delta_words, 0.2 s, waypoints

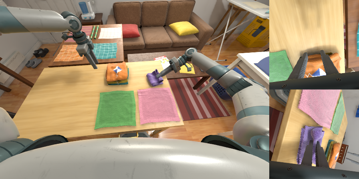R 186 541 462, -77 57 -27, -54 -82 -18, 9. L -276 442 491, 7 100 1, -7 0 100, 44. Base. Head 0 57. Camera 1340, 0 84 54, 100 0 0

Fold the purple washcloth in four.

R left 3 up 4 near 1 tipaway 0 open 21 L right 0 tipaway 0 B500499500 E500499
